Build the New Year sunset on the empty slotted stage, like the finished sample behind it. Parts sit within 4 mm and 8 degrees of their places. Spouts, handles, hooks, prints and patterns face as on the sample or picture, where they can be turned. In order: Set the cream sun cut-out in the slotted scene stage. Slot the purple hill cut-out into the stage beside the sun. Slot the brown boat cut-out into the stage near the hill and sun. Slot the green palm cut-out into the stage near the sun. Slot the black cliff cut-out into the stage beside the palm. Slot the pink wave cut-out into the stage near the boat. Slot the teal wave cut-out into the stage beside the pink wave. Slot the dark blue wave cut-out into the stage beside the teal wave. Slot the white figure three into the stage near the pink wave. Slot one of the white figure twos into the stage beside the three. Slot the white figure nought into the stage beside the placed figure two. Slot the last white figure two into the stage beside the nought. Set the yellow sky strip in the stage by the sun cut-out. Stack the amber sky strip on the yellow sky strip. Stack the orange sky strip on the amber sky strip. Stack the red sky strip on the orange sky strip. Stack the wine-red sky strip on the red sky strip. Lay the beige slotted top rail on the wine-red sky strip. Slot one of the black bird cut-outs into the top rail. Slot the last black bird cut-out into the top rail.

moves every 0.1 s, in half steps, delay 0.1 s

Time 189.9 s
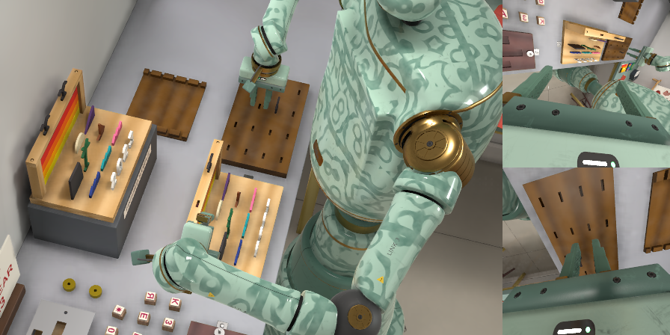C553 R540884592500600501402500522022e563810655 L506832454515577562518436575110e568800406

R558554570498500499500
R544552550
R528548529
R512542513
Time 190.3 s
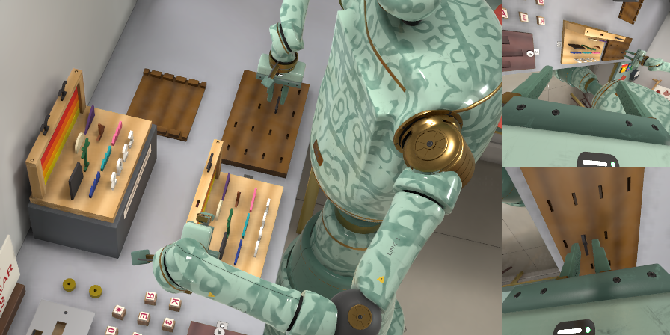C553 R551895606500600500402500522022e568798662 L506832454515577562518436575110e568800406

R503538503
R501534498
R499522497
R500508500
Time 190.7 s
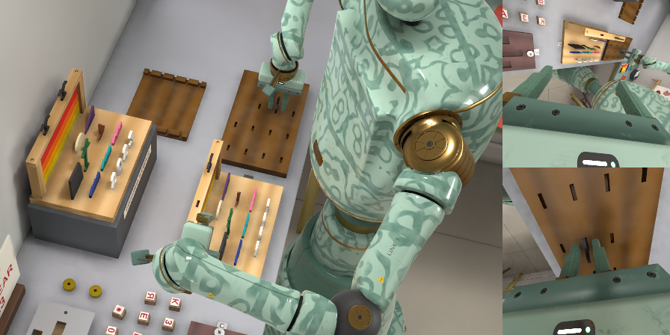C553 R552903607500600500402500522022e570803660 L506832454515577562518436575110e568800406

R500502500
hold
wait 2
R500498500500500500478
hold
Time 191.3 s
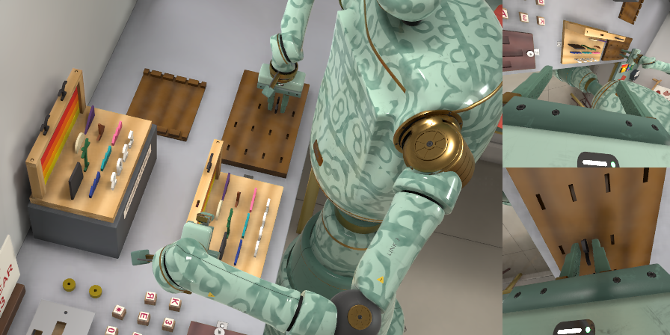C553 R552904607500600500402500522022e571804660 L506832454515577562518436575110e568800406

hold
hold
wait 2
R502488501
R501476498
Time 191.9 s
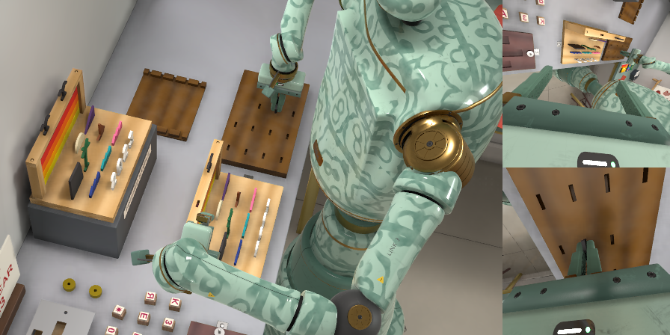C553 R552904607500600500402500522005e571804660 L506832454515577562518436575110e568800406

R498468489
R492466476
R484462450
R477458424
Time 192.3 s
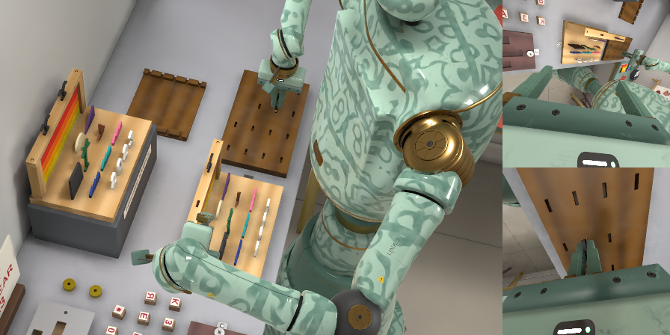C553 R551898604500600500402500522005e569801660 L506832454515577562518436575110e568800406

R471458409
R467462403
R466464400
R463466402
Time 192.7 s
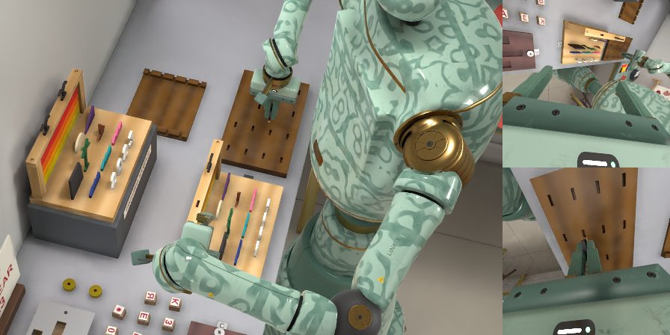C553 R545889586500600500402500522005e568817652 L506832454515577562518436575110e568800406

R461466403
R458466404
R456468403
R456468405e434532400
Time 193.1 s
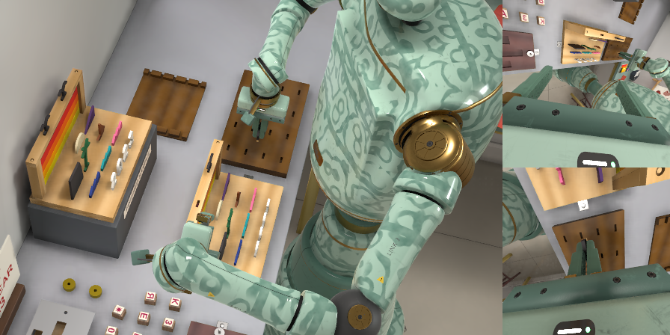C553 R537881564500600500402500522005e558835632 L506832454515577562518436575110e568800406

R454466405e432518401
R453466406e418494409
R450468408e414476416
R448468409e424472415
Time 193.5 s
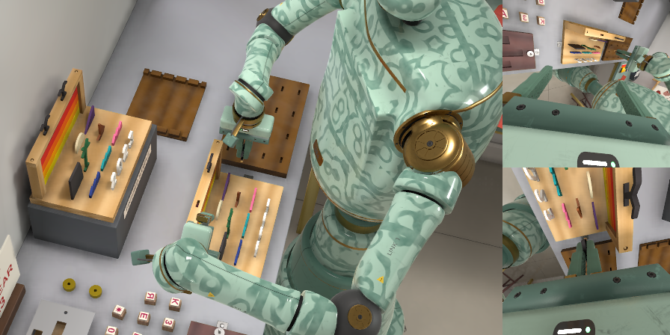C553 R527875543500600501402500522005e541838610 L506832454515577562518436575110e568800406

R445468410e430464417
R442470413e443462418
R439474416e464470417
R440480425e482480421
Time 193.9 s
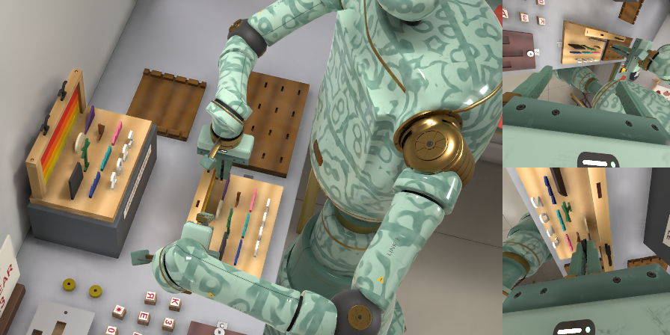C553 R515868523500600501403500522005e526830591 L506832454515577562518436575110e568800406

R451496446
R467512467
R484518486
R494518498
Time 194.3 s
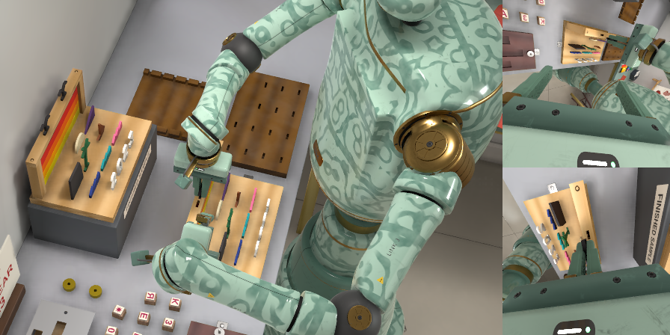C553 R504867510500600501402500522005e524827577 L506833454515577562518436575110e568800406

R499514502
R499508502
hold
hold
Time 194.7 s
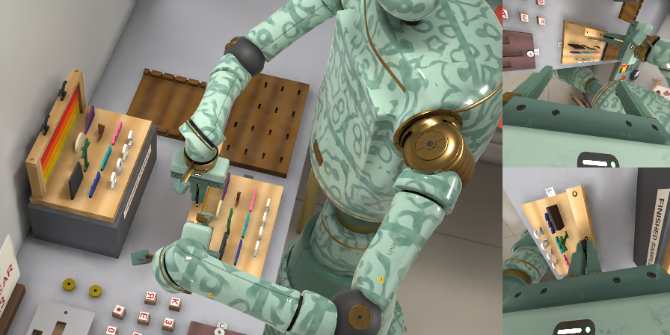C553 R503869509500600500403500522005e525828576 L506832454515577562518436575110e568800406

hold
R501502503
R501504503
R502506501
R502508501
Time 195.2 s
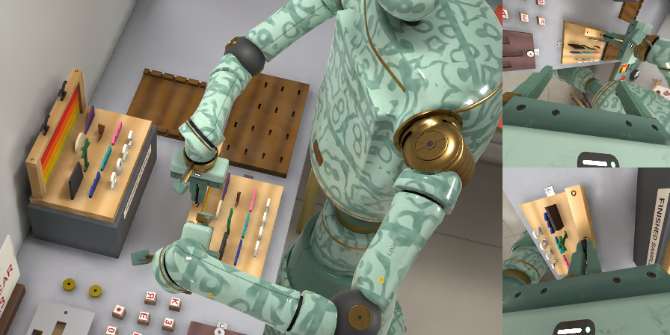C553 R503870509500600500403500522005e525829577 L506832454515577562518436575110e568800406

R502510501
R500510500
R500510500
R500508500
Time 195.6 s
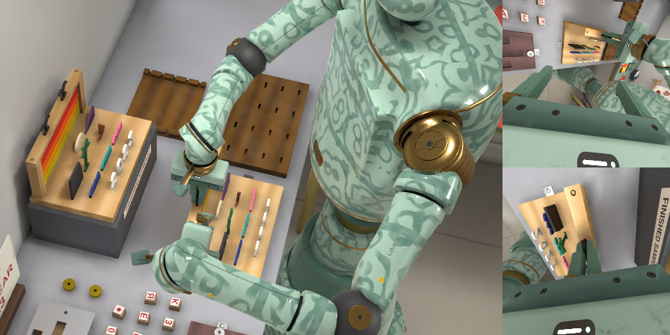C553 R503872509500600500403500522005e526830576 L506832454515577562518436575110e568800406

hold
R502502501
hold
hold
R500500500500500500517
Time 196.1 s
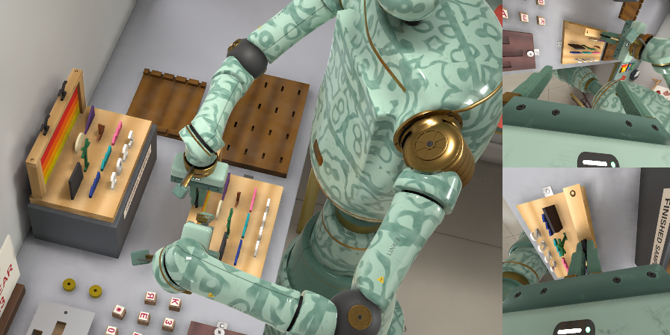C553 R503873509500600500403500522005e527830576 L506832454515577562518436575110e568800406

hold
hold
hold
R502498501
R502494501
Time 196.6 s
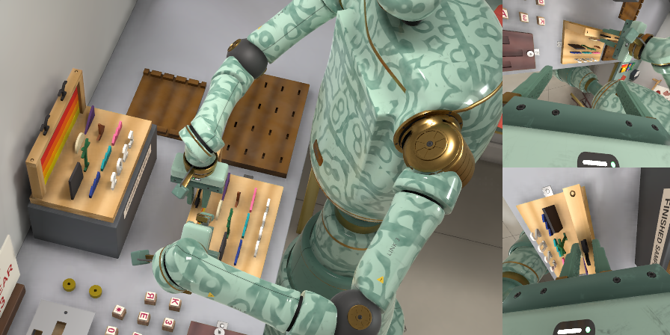C553 R503874509500600500403500522022e527830576 L506832454515577562518436575110e568800406

R500486500
R500478500
R501464503
R502446505
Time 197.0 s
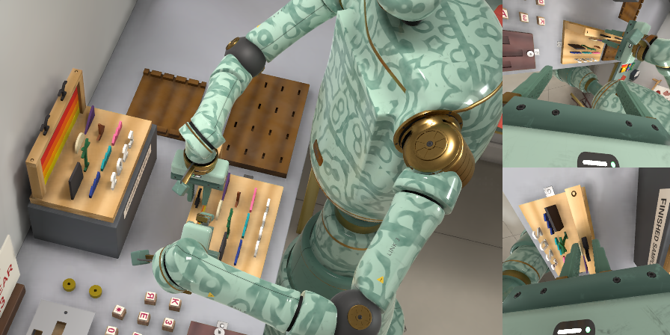C553 R503870509500600500403500522022e526829576 L506832454515577562518436575110e568800406

R508438518500500500538
R518444538
R528454559e464458566
R532462571e468458576
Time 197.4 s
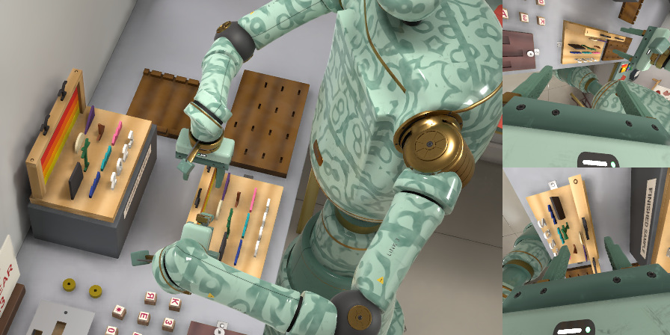C553 R506858515499600500403499522060e519823582 L506832454515577563518436575110e568800406

R529470566e483470566
R523478549e492480546
R515486529
hold
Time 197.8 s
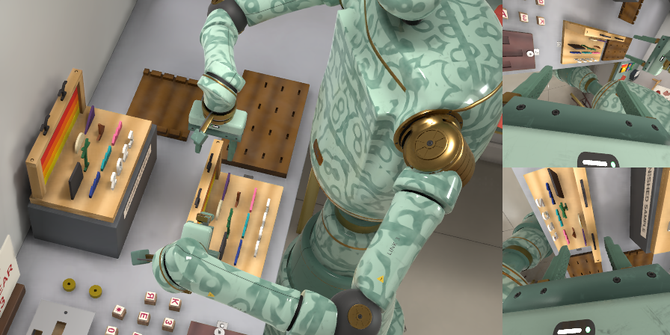C553 R511852527499600500403499522060e515816596 L506832454515577562518436575110e568800406

hold
hold
hold
hold
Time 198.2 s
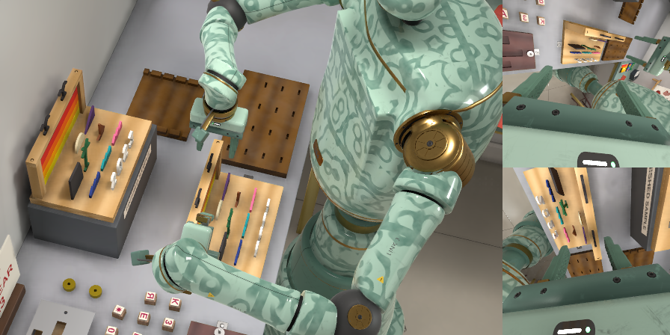C553 R512852528500600500403500522060e515816597 L506832454515577562518436575110e568800406

hold
hold
hold
hold
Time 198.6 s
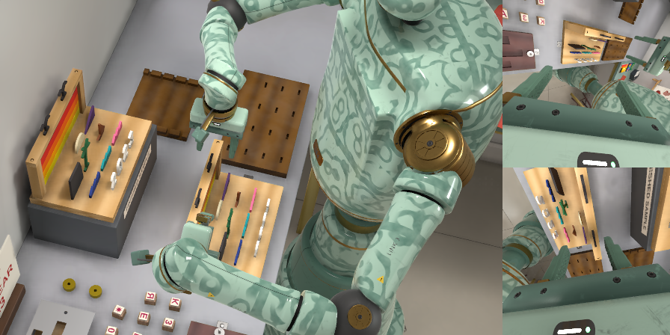C553 R512852528500600500403500522060e515816597 L506832454515577562518436575110e568800406

hold
hold
hold
hold
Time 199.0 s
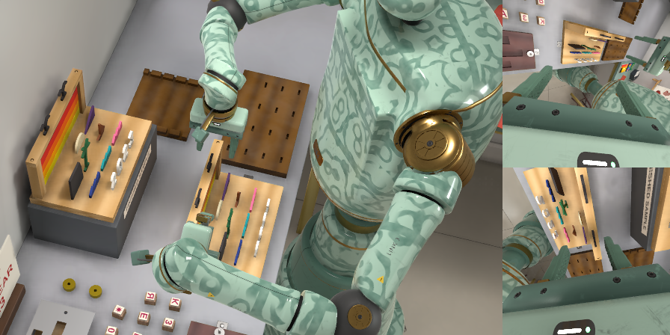C553 R512852528500600500403500522060e515816597 L506832454515577562518436575110e568800406

done
